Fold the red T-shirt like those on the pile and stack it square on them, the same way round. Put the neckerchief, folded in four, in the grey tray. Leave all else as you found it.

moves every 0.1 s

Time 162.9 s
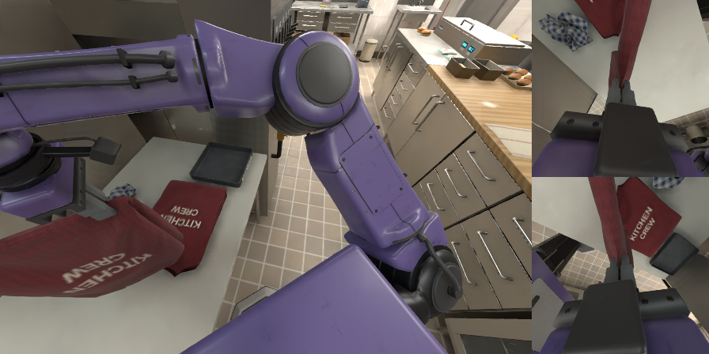C552 R428573287495599509453489588008e513524300 L386573263495599509547511412007e375561187 E472552

R494500492 L496499488500497500500 B500500492
R495500493500498500500 L497500490 B500500494
R496499495500498500500 L498500492500498500500 B499500495
R497499495 L498500493 B500500496
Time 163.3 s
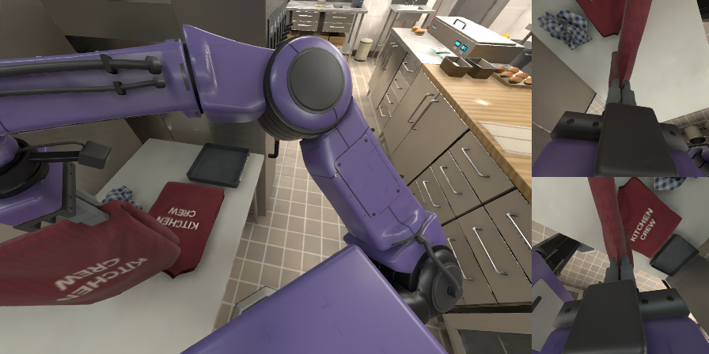C552 R427573285495599509451489587008e511525298 L385573260495599509549510413007e376562185 E472552

R498500496500499500500 L498499494500499500500 B500500497
R498500497 L499499495499499500500
R498500498500499500500 L499500496
R498499498 L499500497500499501500
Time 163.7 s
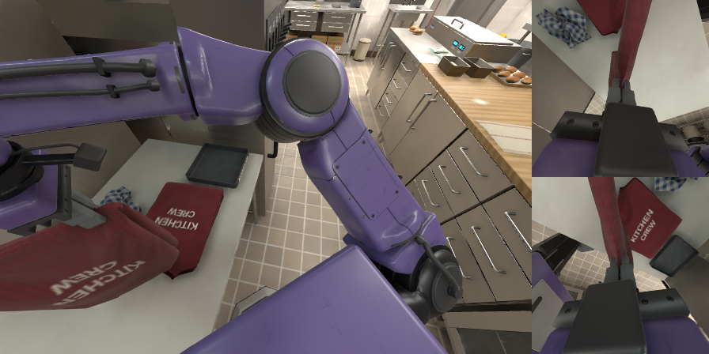C552 R426573283495599509449489586008e510525298 L384573258495600508550510414007e376563183 E472552

L500500497
hold
L501499499
hold
hold
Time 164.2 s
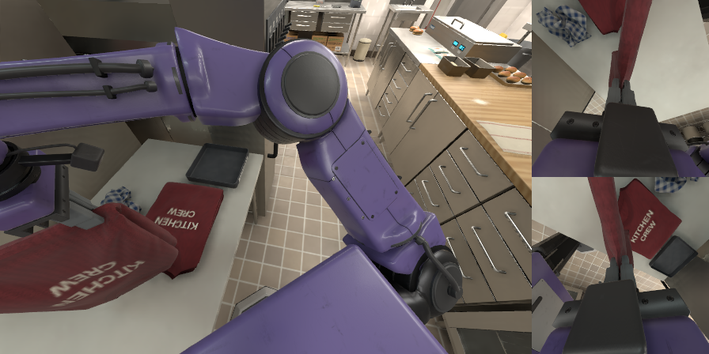C552 R425573283495599509449489585008e510525297 L384573258494599509551511415007e377563183 E472552

hold
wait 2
E504501
E523504
E553508
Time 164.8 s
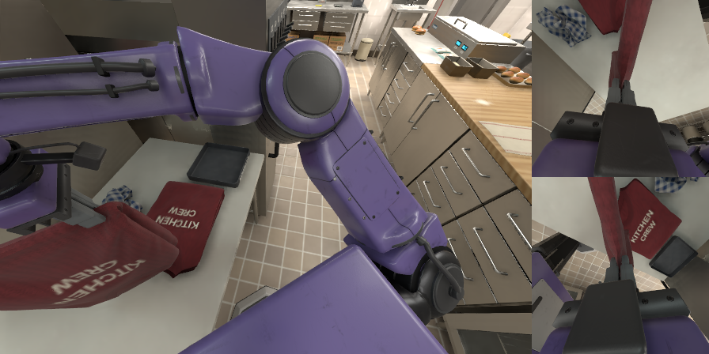C552 R426573284495599509450489586008e510525297 L384573259494599509550511414007e376563184 E472552

E589514
E618519
E635522
E634521
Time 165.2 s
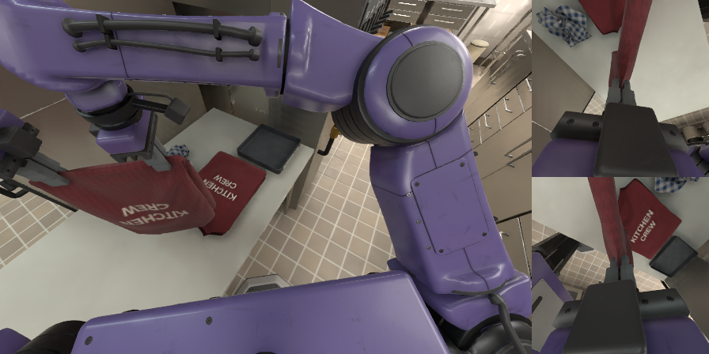C556 R455572311499599511490489599008e537524289 L406572306498599511510511401007e368562240 E497556

E617519
E585513
hold
hold
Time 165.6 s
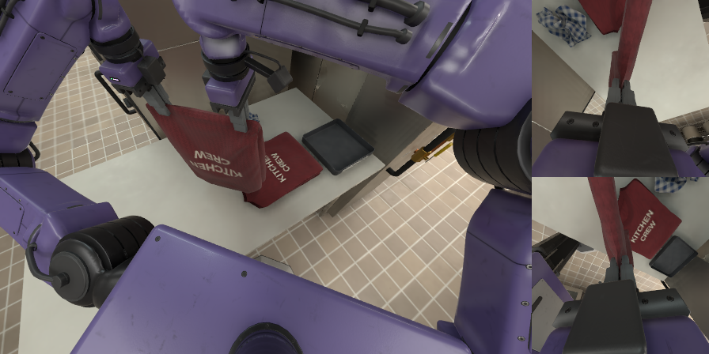C560 R491571325503599510530489595008e557523271 L444571339503599510470511405007e383561295 E520560

hold
hold
hold
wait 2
Re502505504
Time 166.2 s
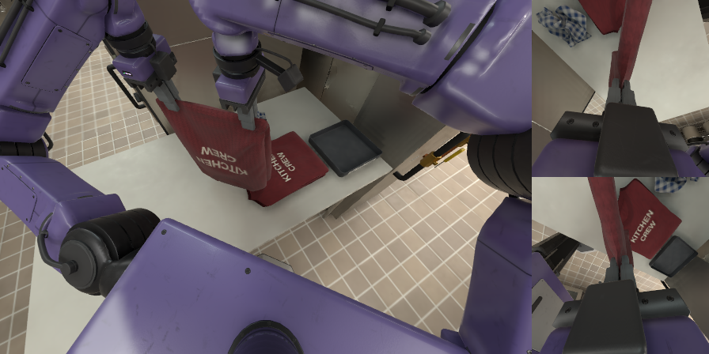C560 R493570325504599510533489594008e558523269 L447571340503599510467511406007e385561298 E522560

Re507516513
Re510528521
Re509535524
Re506538523
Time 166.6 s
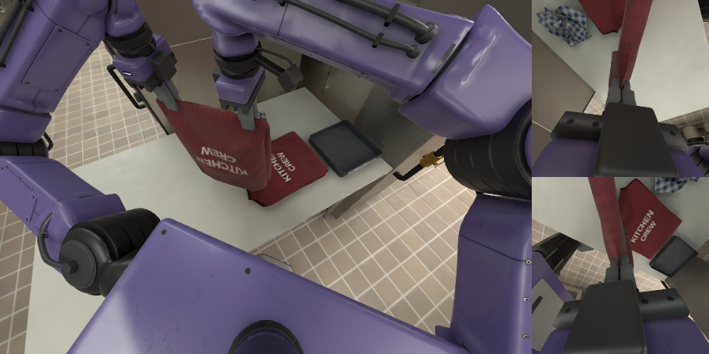C560 R493571325504599510533490594008e561530275 L447571341503599510467511406007e385561298 E522560

Re502539521
Re497539519
Re495536515
R500499498500503500500 L500500501500502500500
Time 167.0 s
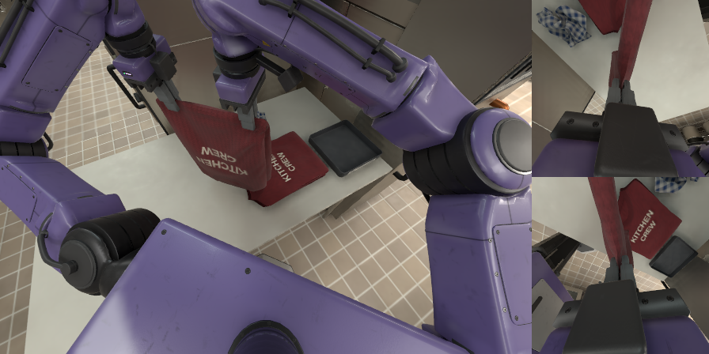C560 R493571325504599510533490594008e561544282 L447571340503599510467511406007e385561298 E522560

R498500496500505500500 L501499503500504500500
R497499493500508500500 L501499505500507500500
R495500490500509500500 L502499505500510500500
R495499488500511500500 L502499506500511500500
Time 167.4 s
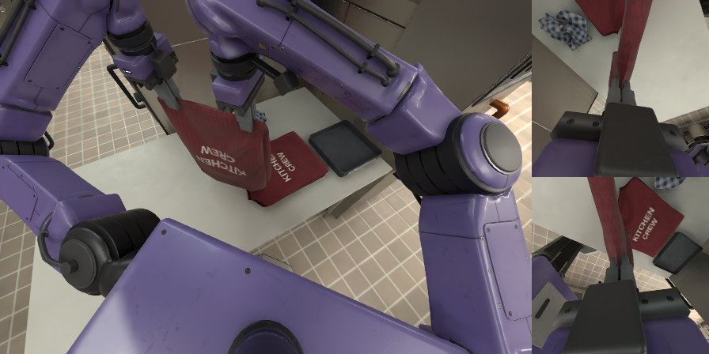C560 R492571323504599509540490591008e560544282 L447571342504599510461511409007e385561298 E522560

R495500488500511500500 L502499507500511500500
R495499489500511500500 L502499507500511500500
R494500490500511500500 L503500507500511500500
R494500491500511500500 L504500507500511500500
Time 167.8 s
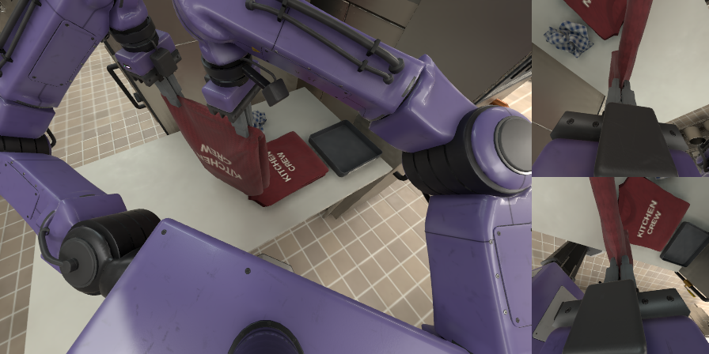C560 R491571320506599509550489586008e560541281 L448570344505599509451510414007e386560300 E522560

R493500491500511500500 L504500507500511500500
R493500492500511500500 L504499506500511500500
R493499492500511501500e494495498 L504499506500511500500
R493499493500512501500 L505500506500511500500
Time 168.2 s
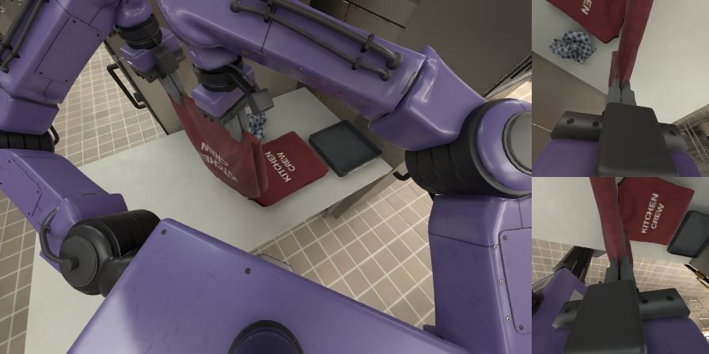C560 R488571316507599508562489578008e558538279 L449570347506599508439510422007e387559301 E522560

R493500493499511501500 L505500506500512500500
R493500493499511501500 L506500507500511501500
R493501493499511501500 L506500506500511501500
R493500494499511501500 L507501506499511501500
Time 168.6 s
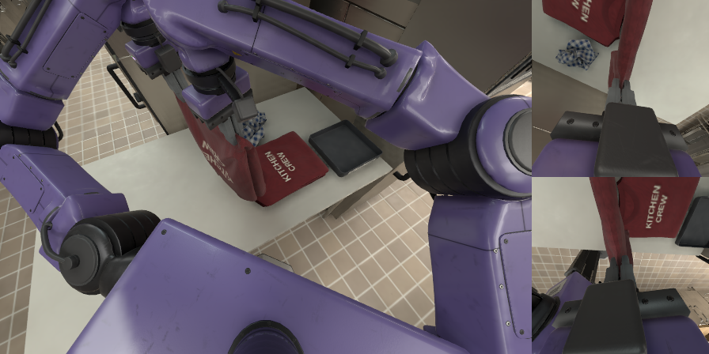C560 R485571314507600507572491569008e557536278 L451571349506600507429509431007e389559303 E522560

R494501494499511501500 L507501506499511500500
R494501494499511501500 L507500506499511501500
R493501494500511501500 L507500506500511501500
R493501495500511501500e494498499 L507501506500511501500
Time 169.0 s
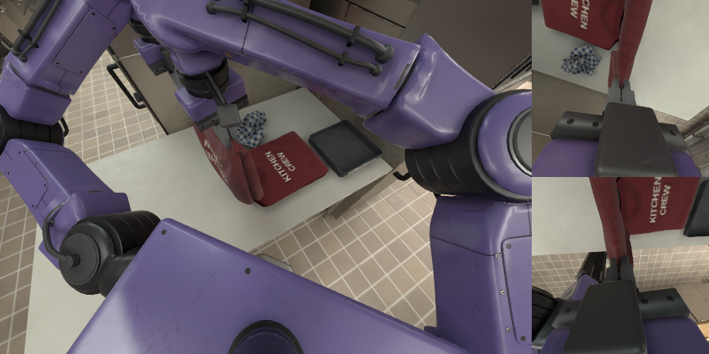C560 R483571312506600505580492559008e555534277 L454571351506600505420508440007e391558306 E522560

R494501495499510501500 L507501505500510500500
R495501496499508501500 L506501504500508500500
R497500497499506500500e497503501 L505500503500505500500
R498500498500503500500 L503500502500503500500
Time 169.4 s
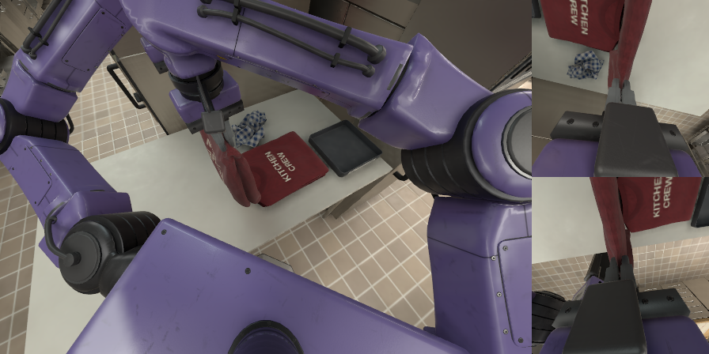C560 R481572311506600503586493551008e553534277 L456572353506600504414507449007e393557308 E522560

hold
hold
hold
hold
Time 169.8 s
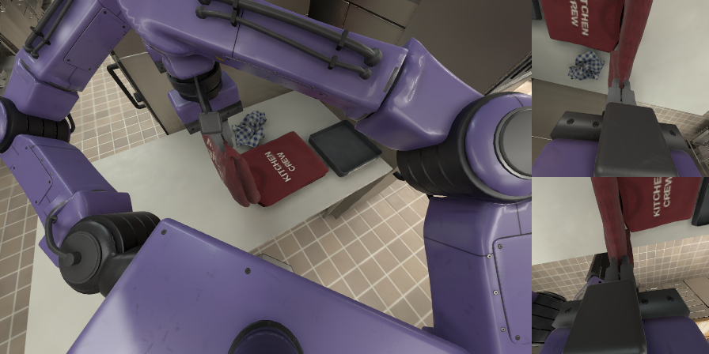C560 R481572311506600504586493550008e553535277 L456572353507600504414507450007e393557308 E522560

hold
hold
R501499500
hold
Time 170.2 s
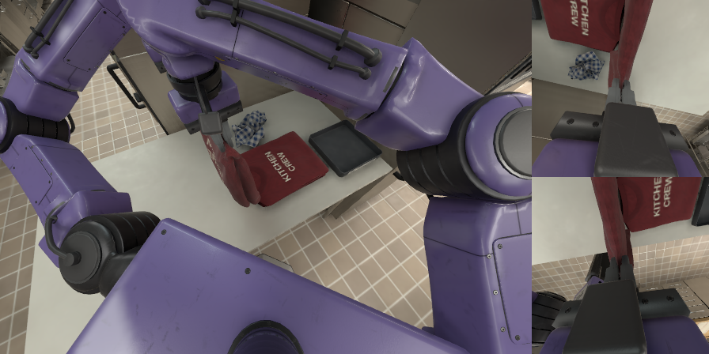C560 R481572311506600503586493550008e553535277 L456572353507600504414508450007e393557308 E522560

hold
hold
hold
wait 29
R503504501500501500500 L503504501
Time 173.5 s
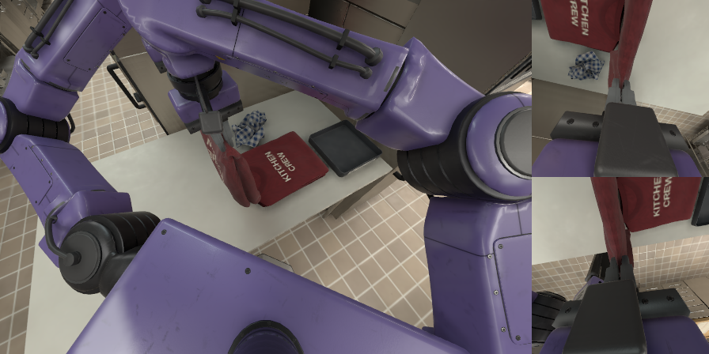C560 R481572311506600503586493550008e553535277 L456572353507600504414508450007e393557308 E522560

R506510503 L506509503500501501500
R510516505 L510516505
R513520507 L513519507
R515521509 L516521508
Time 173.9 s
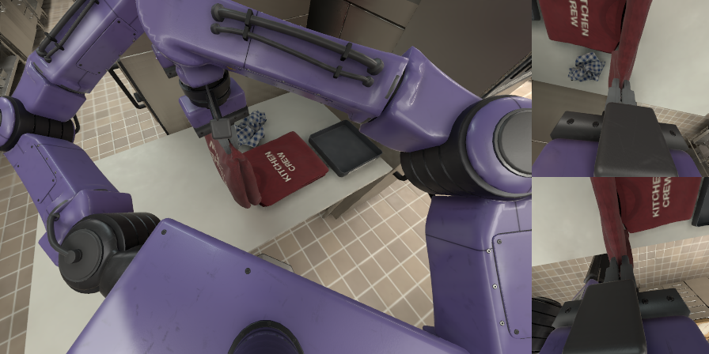C560 R483576312506600503586493550008e556537279 L459576355506600503414507450007e394559310 E522560

R516521509 L517521509e508509510
R516520509 L517520509
R517519509e517515506 L517519510
R518518510e517516506 L518518510500500500500
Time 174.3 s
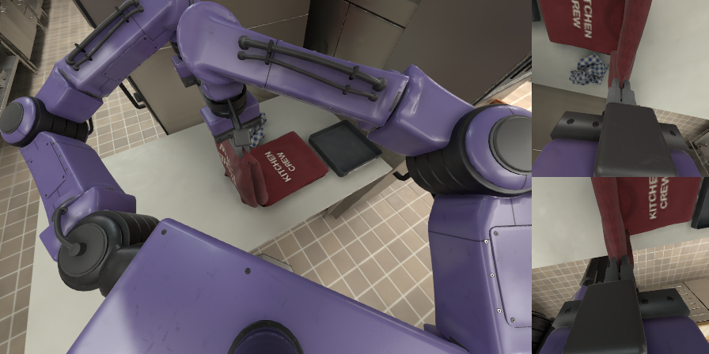C560 R489583315506600503586493550008e562541281 L464583358506600503414507450007e397561313 E522560

R519516511500501501500 L519517510
R520515511499501501500 L520515511499500501500
R521515512499501502500 L520514511
R521515512 L521514511499501502500
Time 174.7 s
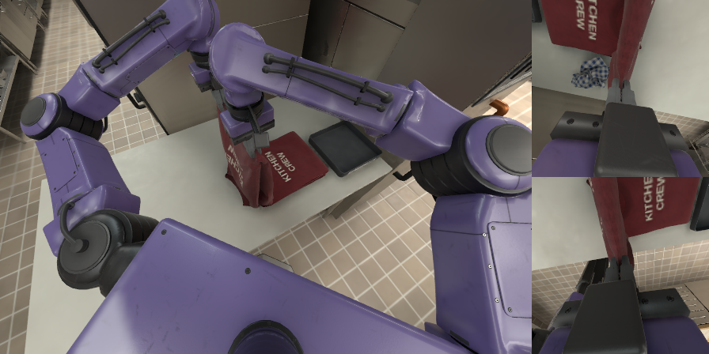C560 R495589319505600503587494550008e568546282 L471589362505600502414505450007e402562317 E522560

R521514512 L521514512
R521514512499500501500e517514501 L521514512
R521514511e517516501 L521514512500500501500
R522514512499500501500e516516501 L521514512
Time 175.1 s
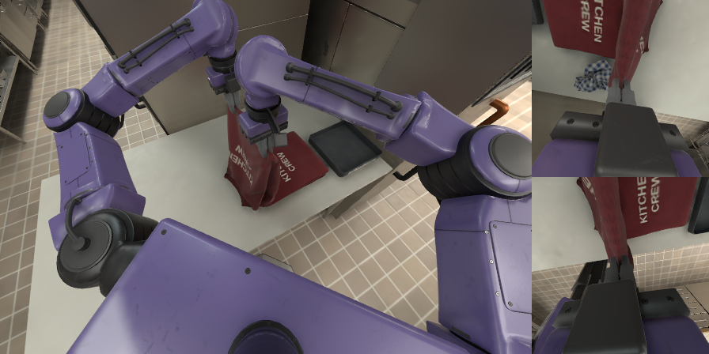C560 R503594324503600502587496550008e574551283 L478594366503600501413503450007e409563322 E522560

R521513512499500501500e515514500 L521513512500500502500
R522513512e516515499 L521514512
R521513512499501502500e515514499 L521514511499500501500
R521514512e514515499 L521514511499500501500
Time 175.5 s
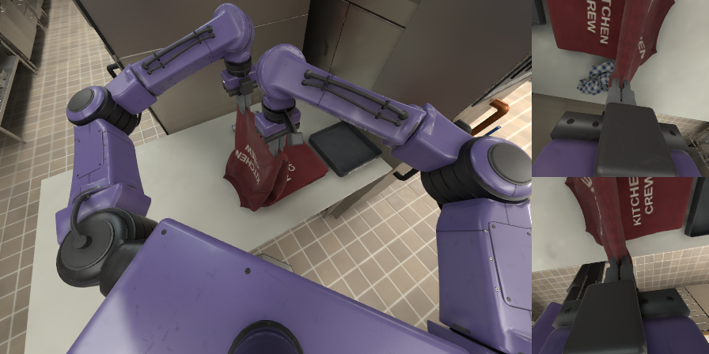C560 R510599328502600501587498550008e579556283 L485599370501600501413501450007e416565326 E522560

R521514512 L521514511
R521515511500500501500 L521514512500501501500
R521514511499500501500 L520514512500501501500
R520515511499500502500 L520515511500500502500e526508509
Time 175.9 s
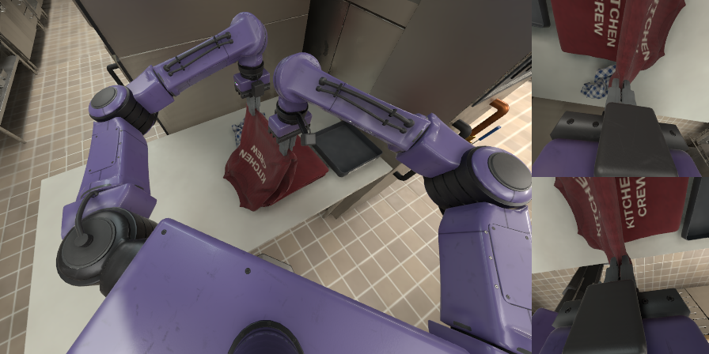C560 R517604332500600500587500550008e584561282 L493604374500600500413500450007e424566329 E522560

R519515511 L519516511499500502500
R519517511499501502500 L519516511499500502500
R519517511499501502500 L518517511499500502500
R518516510499501502500e509517497 L518516509
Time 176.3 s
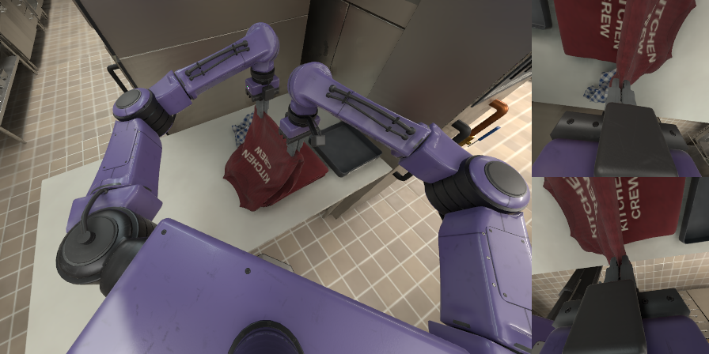C560 R524610336498600499587502549008e587566281 L499610378497600498413497450007e433569332 E522560

R515514508499500502500 L516515508500500502500
R512512507499500502500 L513512507
R509508505 L509508505
R505505503 L505505503
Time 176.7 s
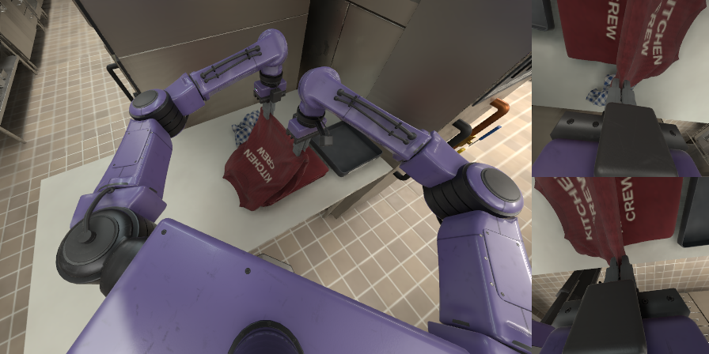C560 R529614339496600497587505550008e589570281 L504614381495600498414495450007e440570332 E522560

L502502501500500500500
hold
hold
hold
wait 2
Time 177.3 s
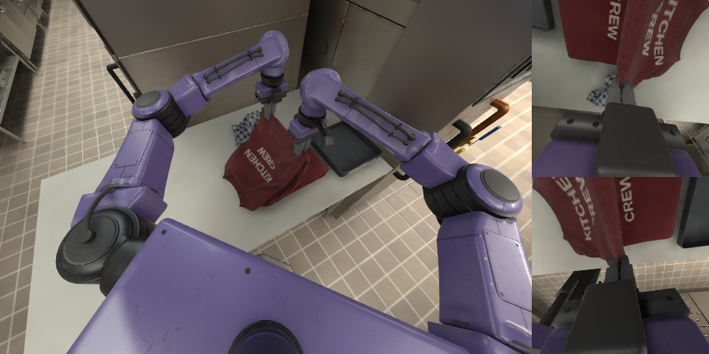C560 R529614339496600498587505550008e590570281 L505614381495600498414495450007e441571333 E522560

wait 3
R500500499 L499499499
R498500498 L498499498 B502500499
R498500496 L497499496 B504500498
R497500495 L497500495 B506500497
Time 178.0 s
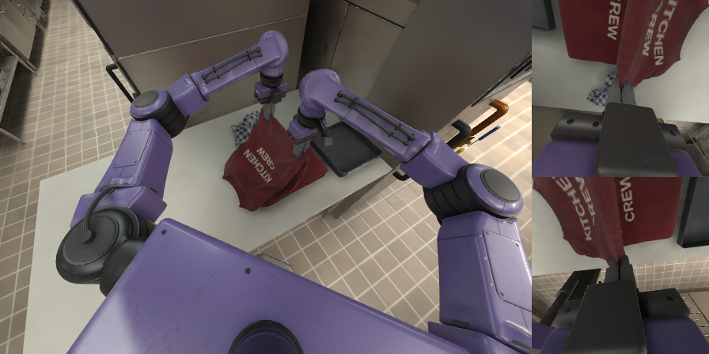C560 R529614338496600498587505550008e590570281 L504614381495600498414495450007e440571333 E522560

R497500494 L496501494 B507500496
R495500492500499500500 L494500492499500500500 B508500495
R493499491 L492500490 B509500494
R491499489 L490499488499499500500 B511500493
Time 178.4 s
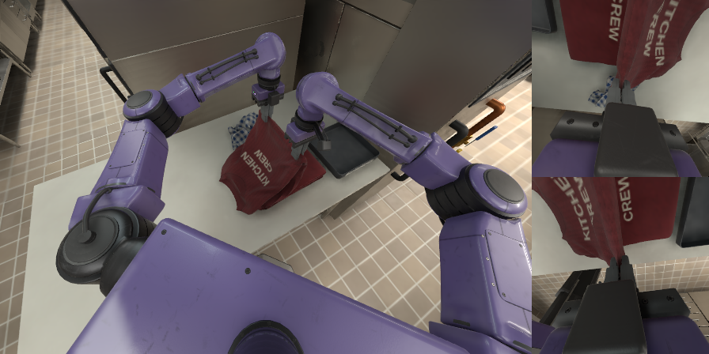C560 R527614336496600498586505551008e590569280 L502614378496600497414495450007e436570332 E522560

R490499488499499501500e501501500 L488500487 B512500493
R489500487499499501500e500503500 L486500487500498501500 B514500493
R488501487 L485501485 B515500492
R487500486500498500500 L484500484e478501494 B516500491
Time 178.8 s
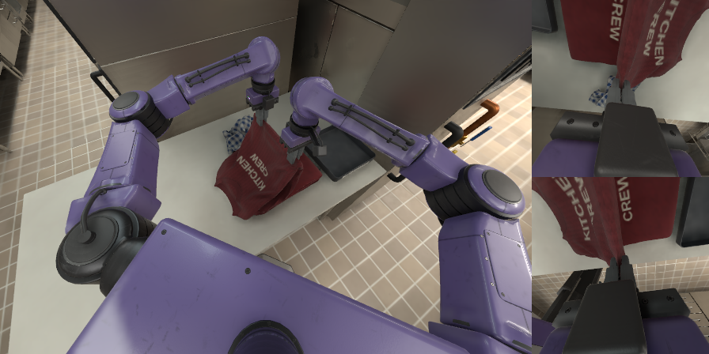C560 R523615331495600497585505552008e590570280 L497615373495600498415494448007e429570330 E522560

R486500485 L483500483499499500500e478502494 B516500491
R485499483500498500500 L482499482499498500500e478503493 B516500491
R484499483500498500500 L481499481 B517500490
R484500483 L481499481500498500500 B518500490
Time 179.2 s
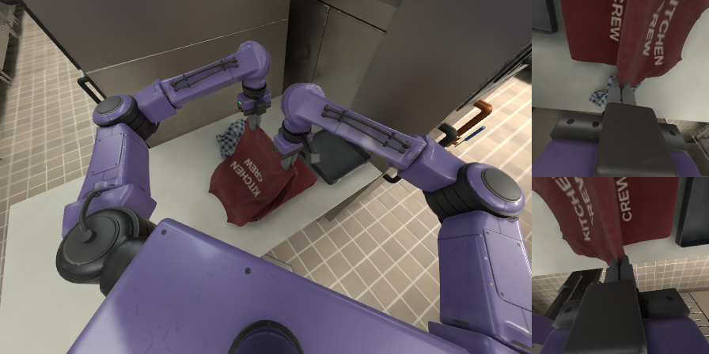C560 R518614326496600498584505554008e589569280 L491614367495600497416494446007e421571327 E522560

R484500483499498500500 L482500481500498500500 B518500490
R485500483499498500500e495499502 L482500481500497500500 B518500490
R484500482e495500502 L481500480 B518500489
R484500482500498500500e495501502 L481499480499498500500 B517500490
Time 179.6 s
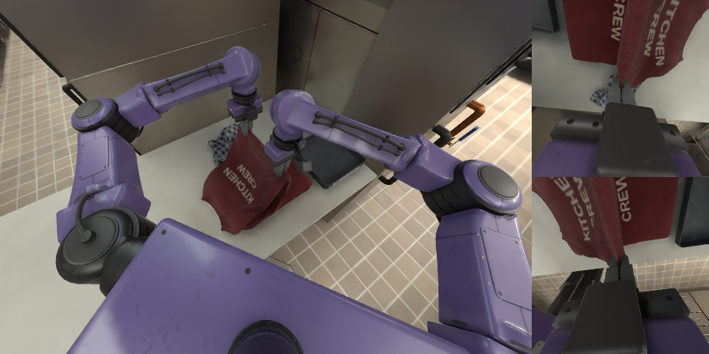C560 R512614320496600497583505556008e587568281 L484614360496600498418495444007e412570324 E522560

R485500483500498500500e495500502 L481500481499498501500 B517500490
R485499483500497500500 L481500481499498501500 B516500491
R485499484 L482500482500498500500 B516500491
R486500485500498501500 L483500483500498500500 B514500492
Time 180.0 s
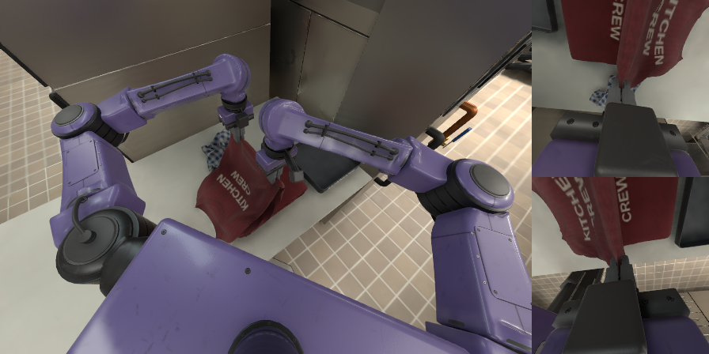C560 R507615314496600497581505559008e585568282 L478615354496600497419495441007e405570319 E522560

R487500486500498501500 L484499483500498500500 B514500492
R488500487 L485499484499498500500 B513500493
R490499488500498500500 L487499486499498500500 B512500494
R491500490e494500502 L488500488e488503490 B510500495
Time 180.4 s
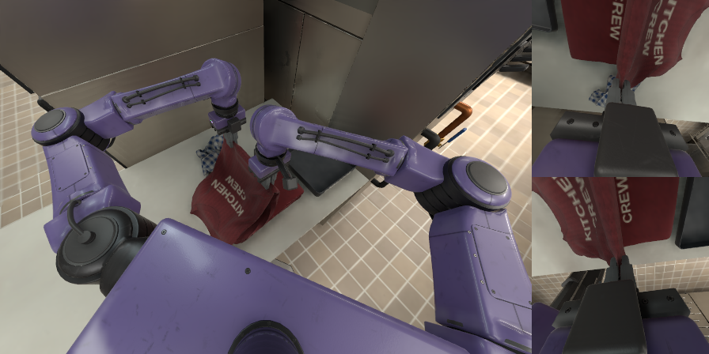C560 R503615310496600497579505561008e583567282 L473615348496600497421495439007e399569315 E522560

R491500491499499500500e494501502 L489500490500499501500 B508500495
R492500492499499500500e494503502 L491500491500499501500 B507500496
R494499493500499500500 L492499492500499500500 B505500497
R496499495 L494500494500499500500 B504500498
